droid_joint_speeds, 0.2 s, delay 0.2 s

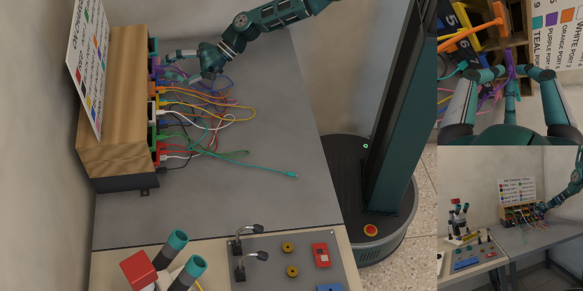R joints -4 6 57 69 -34 -36, 581 109 153, 98 20 -9, 20 -64 74, 24, tips 0 -20 152, 17 10 152, -18 10 152. Torso joints 835. Base. Camera 245 1081 1058, 13 -61 -78, -99 -14 -6

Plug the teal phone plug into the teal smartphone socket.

[0.06, -0.31, 0.52, -0.27, -0.14, 0.30, 0.85, 0.000, 0.000, 0.000, 0.000, 0.000, 0.000, 0.000, 0.000, 0.000, 0.000, 0.000, 0.000, 0.00]
